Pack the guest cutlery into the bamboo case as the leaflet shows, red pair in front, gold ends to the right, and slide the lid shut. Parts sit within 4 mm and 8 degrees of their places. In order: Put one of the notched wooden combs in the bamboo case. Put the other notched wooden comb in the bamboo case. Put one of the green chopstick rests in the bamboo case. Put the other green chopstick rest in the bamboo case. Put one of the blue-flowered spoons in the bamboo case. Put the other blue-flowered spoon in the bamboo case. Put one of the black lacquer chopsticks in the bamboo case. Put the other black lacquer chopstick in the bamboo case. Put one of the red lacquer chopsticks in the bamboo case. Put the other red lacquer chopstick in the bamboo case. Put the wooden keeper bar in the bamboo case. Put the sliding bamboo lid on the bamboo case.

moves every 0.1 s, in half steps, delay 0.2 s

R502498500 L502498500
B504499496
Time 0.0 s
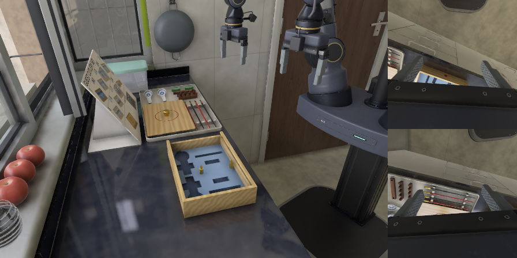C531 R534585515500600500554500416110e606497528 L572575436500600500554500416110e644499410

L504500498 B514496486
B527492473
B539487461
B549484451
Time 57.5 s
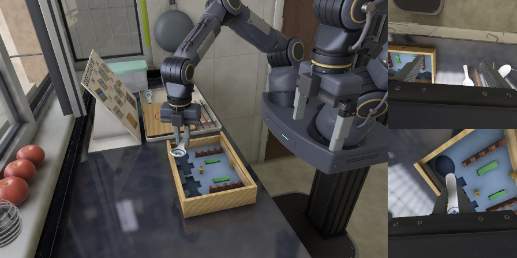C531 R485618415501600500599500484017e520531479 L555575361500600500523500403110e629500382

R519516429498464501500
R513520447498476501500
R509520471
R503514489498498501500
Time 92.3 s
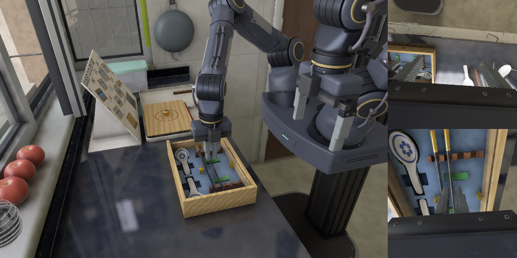C531 R506626413500600500597500523011e523527479 L555575361500600500523500403110e629500382

R494466603
R493480616500500500500
R492492620
R493498617
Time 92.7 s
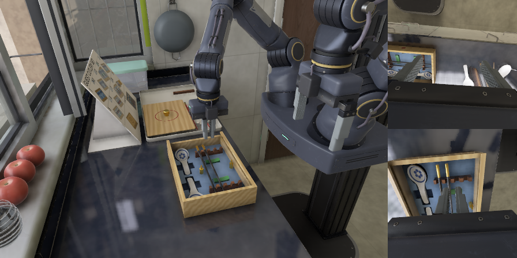C531 R504618434500600500597500523011e525518497 L555575361500600500523500403110e629500382

R494498619
R493498622
R492498618
R492500618
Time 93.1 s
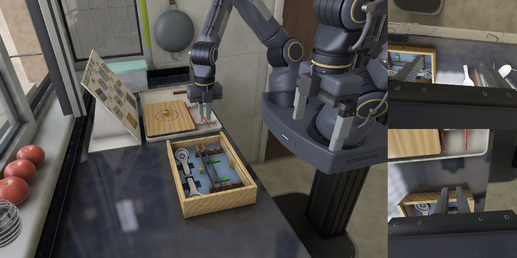C531 R502618457500600500597500523014e529513511 L555575361500600500523500403110e629500382

R494500619
R493500617
R493502616
R494506613
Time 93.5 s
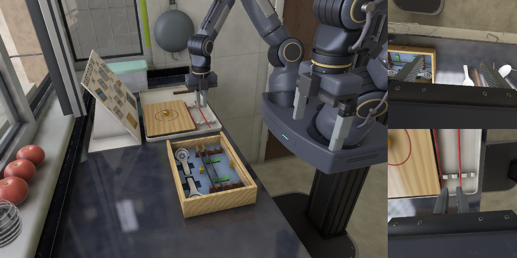C531 R500618483500600500597500523014e538509527 L555575361500600500523500403110e629500382

R495512599
R496520588
R496528565
R498532542
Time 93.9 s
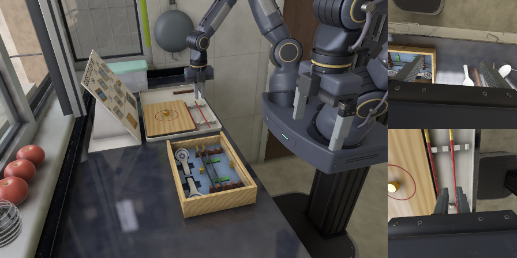C531 R499620506500600500597500523014e545508537 L555575361500600500523500403110e629500382

R499526521
R502518508
hold
hold
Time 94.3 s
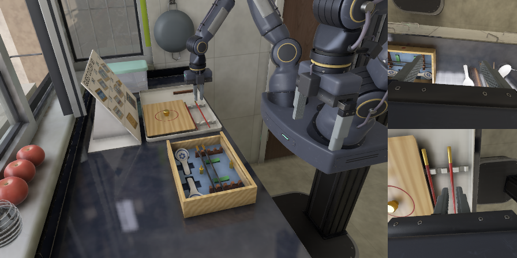C531 R498627514500600500597500523014e544510540 L555575361500600500523500403110e629500382

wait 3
R502500499
hold
hold
R502498499
hold
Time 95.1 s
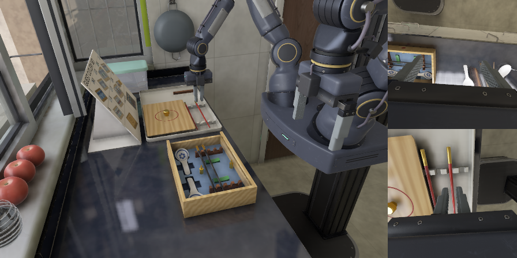C531 R498627514500600500597500523014e543510540 L555575361500600500523500403110e629500382

R501500498
R502504493
R504512484
R508522475500502500500
R509530471
R505532480
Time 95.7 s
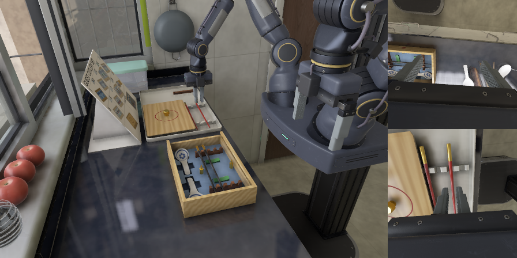C531 R498629512500600500597500523014e542511540 L555575361500600500523500403110e629500382

R504528493
R504520499
R502514499500500500486
R502508499
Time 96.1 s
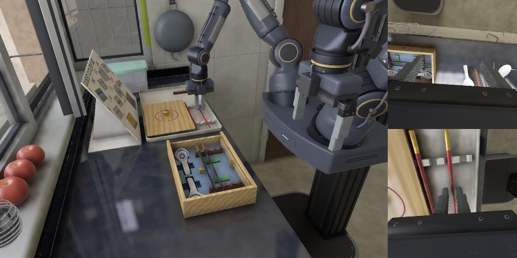C531 R499636508500600500598500522014e535514537 L555575361500600500523500403110e629500382

hold
R502500501
hold
hold
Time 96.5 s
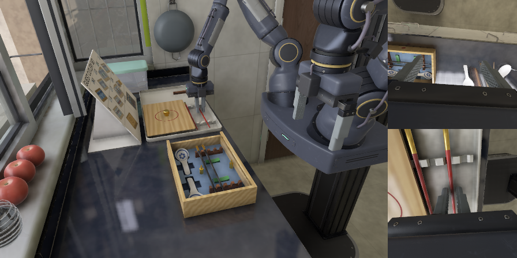C531 R499638507500600500598500522008e534515537 L555575361500600500523500403110e629500382

hold
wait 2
R502486501
R502470501
R501448498
